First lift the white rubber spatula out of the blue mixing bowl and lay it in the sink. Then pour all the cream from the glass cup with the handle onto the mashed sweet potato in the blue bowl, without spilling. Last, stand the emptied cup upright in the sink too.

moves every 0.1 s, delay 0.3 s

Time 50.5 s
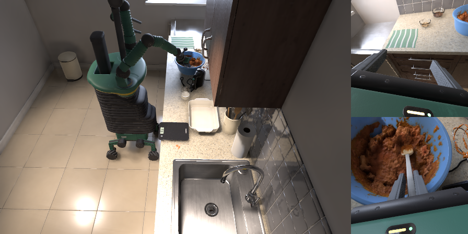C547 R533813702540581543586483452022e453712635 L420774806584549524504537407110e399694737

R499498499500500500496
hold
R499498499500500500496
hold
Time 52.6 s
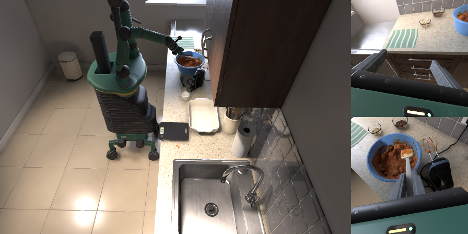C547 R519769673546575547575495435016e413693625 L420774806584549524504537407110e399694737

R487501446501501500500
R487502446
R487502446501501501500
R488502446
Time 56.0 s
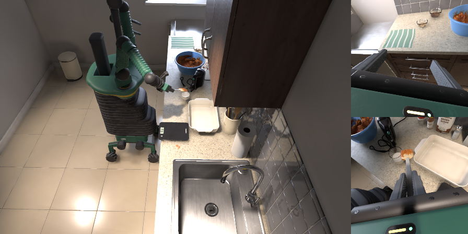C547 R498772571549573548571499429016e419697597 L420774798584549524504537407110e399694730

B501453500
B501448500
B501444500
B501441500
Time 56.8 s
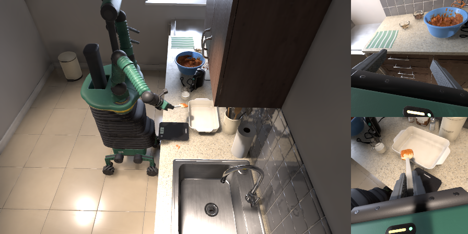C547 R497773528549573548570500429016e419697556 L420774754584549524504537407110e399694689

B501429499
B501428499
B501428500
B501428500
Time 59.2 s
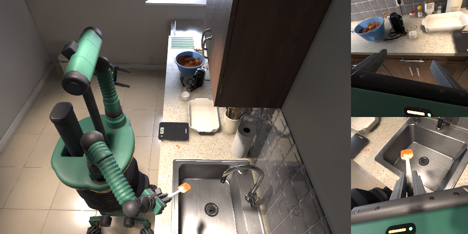C547 R495773375549573548570500429016e416697403 L419773603584549523503538407110e397695537

hold
hold
hold
hold
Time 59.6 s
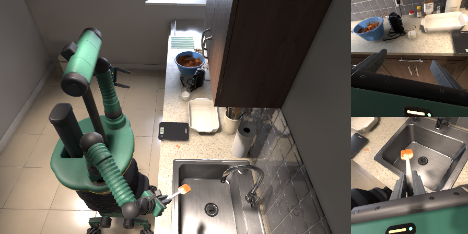C547 R495773375549573548570500428016e416697401 L419774602584549523503538407110e397695535

hold
hold
hold
R508508504500499500507
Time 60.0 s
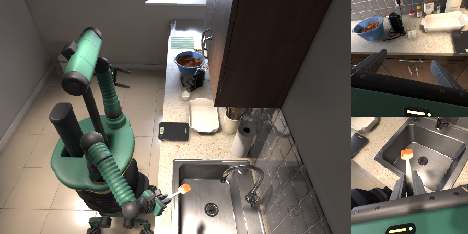C547 R495773374549573548570500428016e416697400 L419774602584549523503538407110e397694534

R518518507
R528528510500498500500
R534533513500497500500
R536536514500498499500
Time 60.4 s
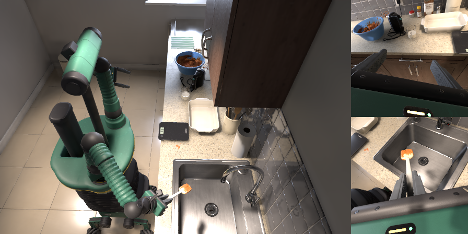C547 R497775376548573548571500429016e417697400 L419774602584549523503537407110e397694534

R536537514499498499500
R536536514499498499500
R536536514500498499500
R535536514500498499500
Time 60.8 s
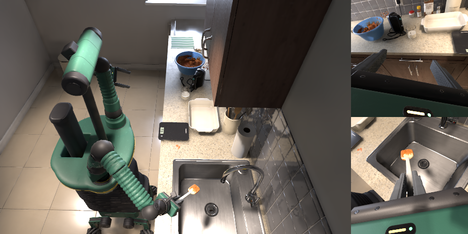C547 R511790381546573550573500432016e427702393 L419774602584549523503537407110e397694534

R535536513499498500500
R536536514499498500500
R536536514500498499500
R535536514500498499500
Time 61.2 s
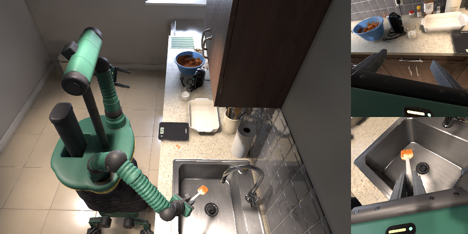C547 R527807388544573552576500435016e440712387 L419774602584549523503537407110e397694534

R533537514500498499500
R528538514
R522539513499499499500
R517540514
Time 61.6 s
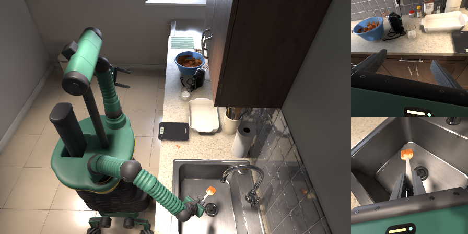C547 R542823394541573554579501439016e454726385 L419774602584549523503537407110e397694534

R514541514
R511540512
R507538510
R504533506
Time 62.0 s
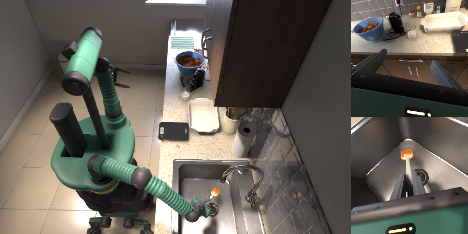C547 R551841400540573555580501440016e464742385 L419774602584549523503537407110e397694534

R501527501500501499500
R499523498
R497523497
R497524497
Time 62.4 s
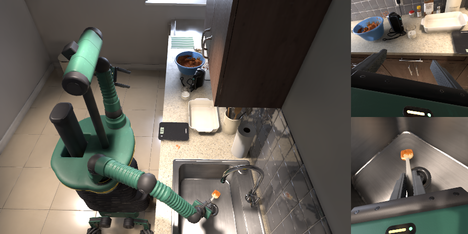C547 R554857404541573554580500440016e469756385 L419774602584549523503537407110e397694534

R497524497
R497522497
R498518498
R498509499
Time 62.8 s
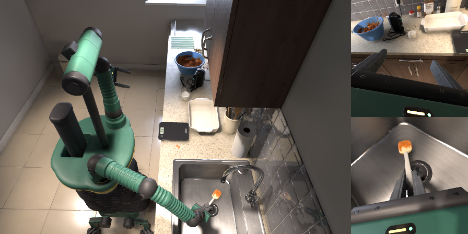C547 R554868403541573555580500440016e470765384 L419774602584549523503537407110e397694534

hold
R499498500
hold
R499499500
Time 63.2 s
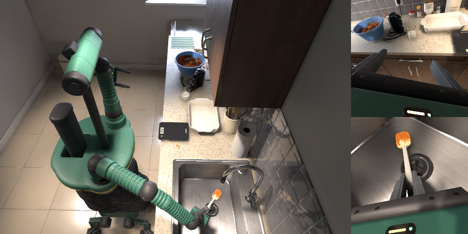C547 R553875402541573554580500440015e470772384 L419774602584549523503537407110e397694534

hold
R499498500500500500525
R499498500
hold
hold
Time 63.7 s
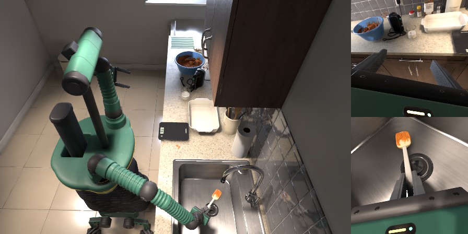C547 R553875402541573554580500440015e470772384 L419774602584549523503537407110e397694534

R498492498
R495479494
R491467491
R488460489
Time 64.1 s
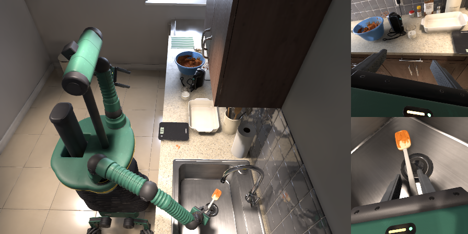C547 R553875402541573554580500440040e470772384 L419774602584549523503537407110e397694534

R486456490
R484453491500501501500
R482451492
R480448492500501500500
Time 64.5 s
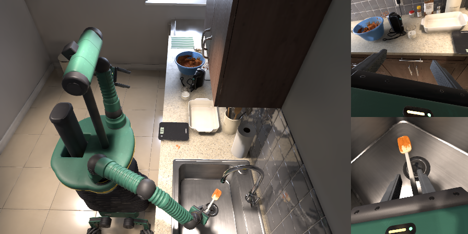C547 R549861398542573554579499439040e466755380 L419774602584549523503538407110e397694534

R479447493500502500500
R477447494501503501500
R474449498501506502540
R470452502500509502540
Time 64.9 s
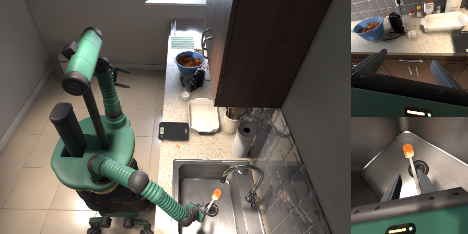C547 R542840394543573552578499437040e457734381 L419774602584549523503538407110e397694534

R467457507500513501540
R465464512500516501540
R464472516499517502532
R465479518499518503500
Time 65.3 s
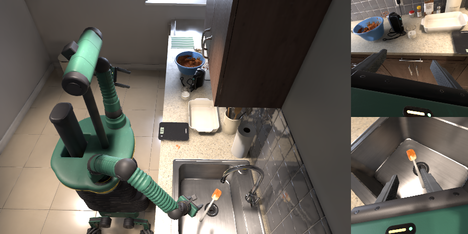C547 R533822393547574548572500430063e447719385 L419774602584549523504538407110e397694534

R469485517500517502500
R474490515500515502500
R482495509500510502500
R492498504500504501500
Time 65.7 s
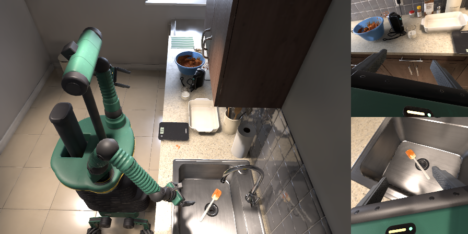C547 R516808400557576532549500413110e426699401 L419774602584549523504538407110e397694534

hold
hold
hold
hold
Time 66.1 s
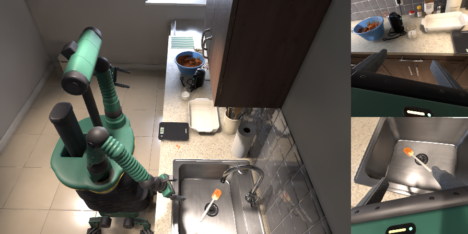C547 R510807403560577524538500407110e421697406 L419774603584549523504537407110e397694534

hold
R499499499
R499499498
hold
hold
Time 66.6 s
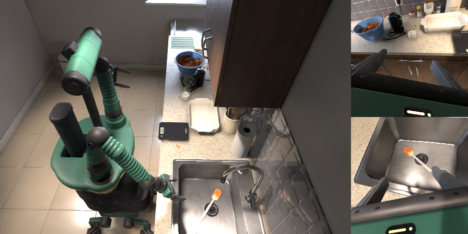C547 R510807403559577524538500407110e421697406 L419774602584549523503537407110e397694534

hold
B500501500
B500505500
B500511500
B500516500
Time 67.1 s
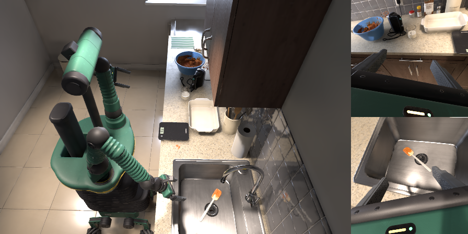C547 R510807403559577524538500407110e421697406 L419774602584549523503537407110e397694534

B500522501
B500527501
B499532500
B499537500
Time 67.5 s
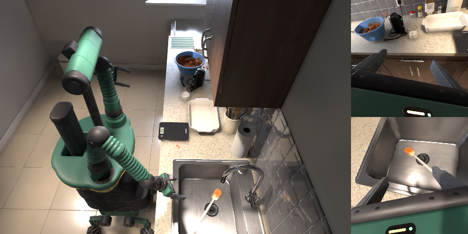C547 R510807406559577525538501407110e421697410 L419773605584549523504538408110e397694538

B500542501
B500546501
B499551501
B499555501
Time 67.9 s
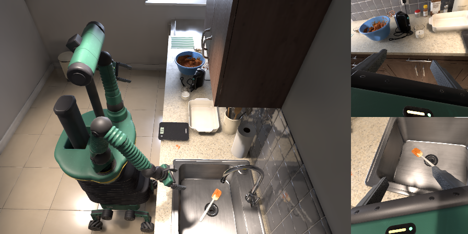C547 R511807421559577525538500408110e421697425 L419773620584549523504538407110e397695553

B499558501
B499561501
B499564501
B499567501
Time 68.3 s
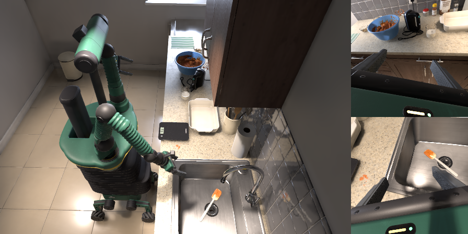C547 R511807443559577525538500408110e422697447 L419773642584549524504538407110e397695575

B499569502
B500570502
B500571501
B499572501
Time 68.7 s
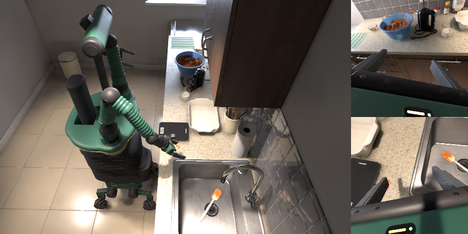C547 R512807476559577525539500408110e422697483 L419773675584549524504538407110e397694611

B499573501
B499573501
B499572502
B499570502
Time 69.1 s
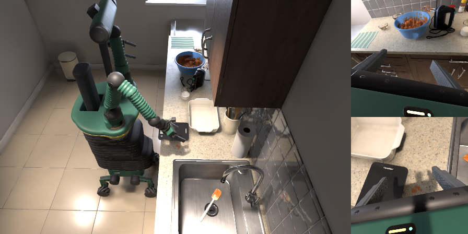C547 R513807505559577525539500408110e423697507 L419774703584549524505538407110e398694635

B499569501
B499568501
B499566501
B499563501
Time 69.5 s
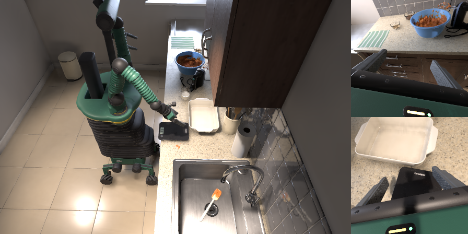C547 R513807538559577525539500408110e423697539 L418774736583549524505537407110e398694667

B499560501
B500556501
B500552501
B499549501
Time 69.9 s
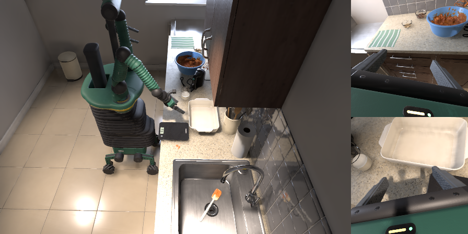C547 R513807568559577525540500408110e424697569 L418774765583549525505537407110e397694696

B499545501
B500540501
B500535501
B500530501
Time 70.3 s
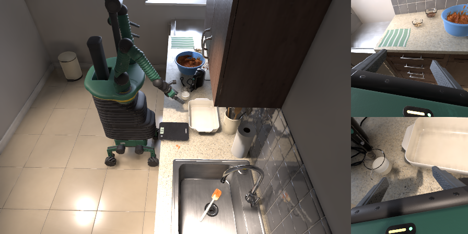C547 R513807592559577526540500408110e424697592 L417774789583549525506537407110e397694720

B500524500
B500519500
B499514500
B499508500
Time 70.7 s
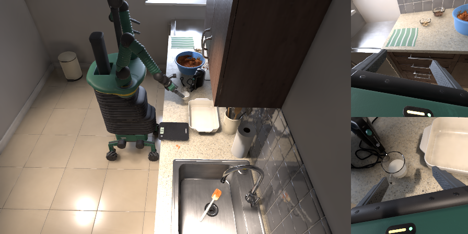C547 R514807609559577526540500408110e424697609 L417774806583549525506537407110e397694736

hold
hold
hold
hold
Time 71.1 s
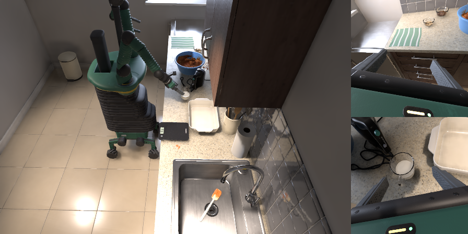C547 R513807615559577526540500408110e424697615 L417774812583549525506537407110e397694742

hold
R500499503
R505503511
R512508519500501500500
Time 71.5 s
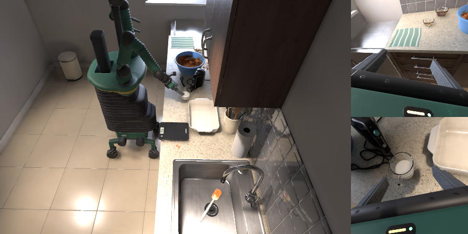C547 R513807614559577526540500408110e424697615 L417773811583549525506538408110e397694742

R517517520
R519526518500501499500
R517529513
R515528507
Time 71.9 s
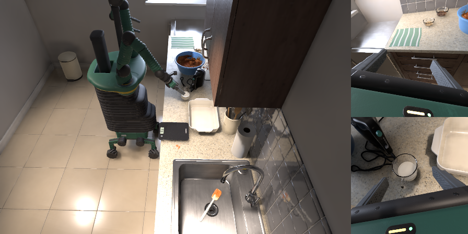C547 R516809619559577526540500408110e426697615 L417774811583549525506537407110e397694743

R513524505
R512521504
R511517504
R510515503
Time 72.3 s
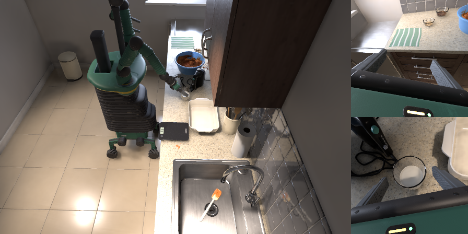C547 R524821625559576525539500408110e439704610 L417774811583549525506537407110e397694742

R505508501
R501501500
hold
hold
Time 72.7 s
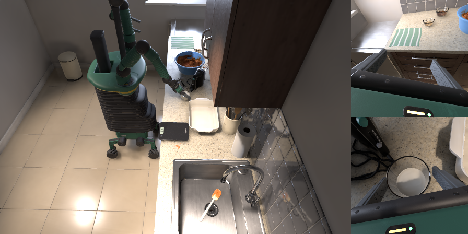C547 R529830627559576525539500408110e448710609 L417774811583549525506537407110e397694742

R499499499500500500460
R500499499500500500460
R500499499500500500460
R499499500500500500460
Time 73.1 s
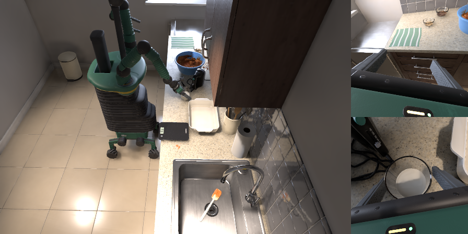C547 R529830627560576525539500408110e449710610 L417774811583549525506537407110e397694742

R498499500500500500460
R498499500500500500490
R499497500500500500490
R499487500500500500490
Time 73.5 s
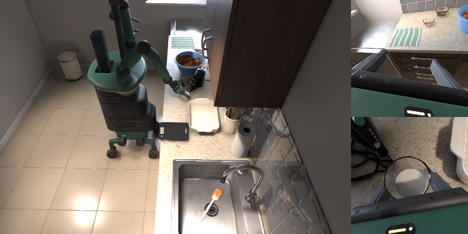C547 R529830627559576525539500408077e449710610 L417774811583549525506537407110e397694742

R499475501
R498464504500499500500
R496457508500497500500
R495457514500495499500
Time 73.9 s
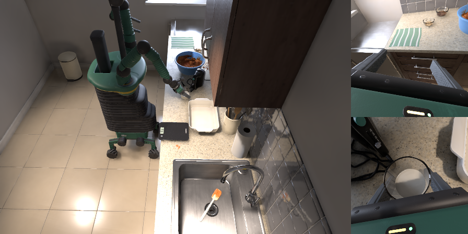C547 R529827627559577525539500408077e445708609 L417774811583549525506537407110e397694742

R493461521500492499500
R490465530500490500500
R488469536500488501500
R487473540501486501500
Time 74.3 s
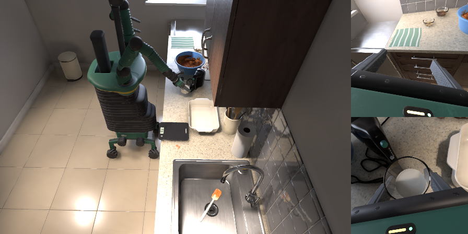C547 R528811632558576528544499410077e433700613 L417774811583549525506538407110e397694742

R486475542501485500500
R485476543500485500500
R485477542500485500500
R486477541501486500500
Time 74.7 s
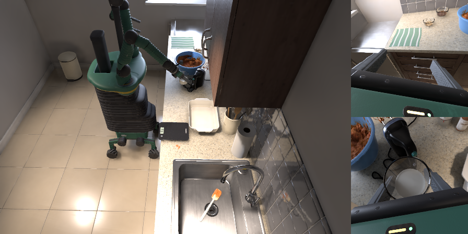C547 R524800645553577537557500418077e428697620 L417774811583549525506537407110e397694742

R487478539501487500500
R489483530500489500500
R492488520500492500500
R496492509
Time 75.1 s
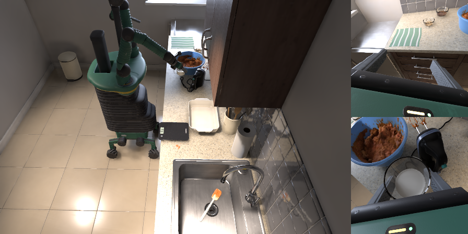C547 R517790665543577548575500434077e422695626 L417774811583549525506537407110e397694742

R498495502
hold
hold
hold
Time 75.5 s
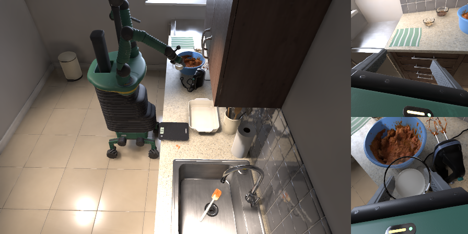C547 R514786673538577552581500441077e421695627 L417774811583549525506537407110e397694742

hold
R499498498
hold
hold
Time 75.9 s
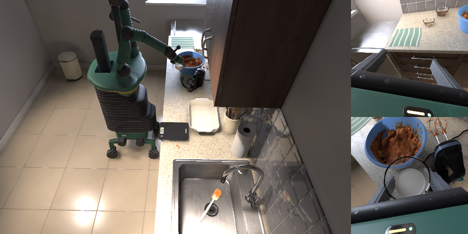C547 R514786673538577552581500441077e421695627 L417774811583549525506537407110e397694742

hold
hold
hold
Re500500505
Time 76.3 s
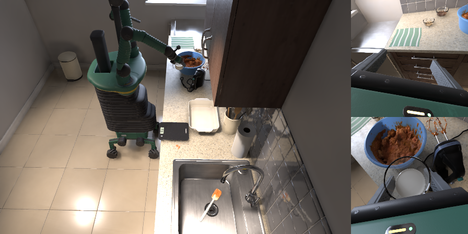C547 R514786673538577552581500441077e421695627 L417774811583549525506537407110e397694742

hold
Re499500507
hold
Re499500507
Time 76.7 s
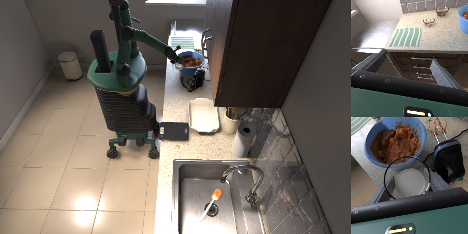C547 R514786673538577552581500441077e421695628 L417774811583549525506537407110e397694742

R503499502499498499500
R510501512497495497500
R519503520494492495500
R526505529492488494500
